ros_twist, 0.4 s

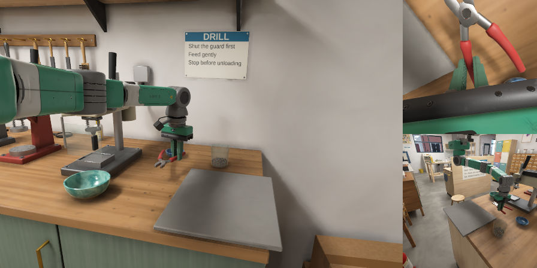R 667 -22 923, 0 0 -100, 27 96 0, 13. Camera -121 -289 1239, 94 21 -26, 22 -97 3

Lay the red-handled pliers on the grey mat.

twist: {linear: {x: -0.079, y: -0.168, z: -0.001}, angular: {x: 0.00, y: 0.00, z: 0.00}}
gripper: {position: 0.000}
